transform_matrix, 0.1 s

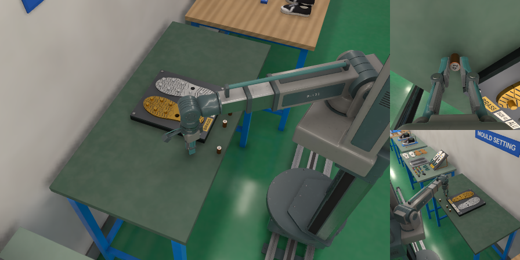R 459 437 886, 0 0 -100, 89 -46 0, 17. Base. Camera -13 1063 2009, 36 -50 -79, -82 -58 -1
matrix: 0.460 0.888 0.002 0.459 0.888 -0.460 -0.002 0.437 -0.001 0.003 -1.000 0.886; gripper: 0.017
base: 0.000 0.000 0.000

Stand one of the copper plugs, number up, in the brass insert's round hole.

matrix: 0.460 0.888 0.003 0.459 0.888 -0.460 -0.002 0.437 -0.001 0.003 -1.000 0.900; gripper: 0.000
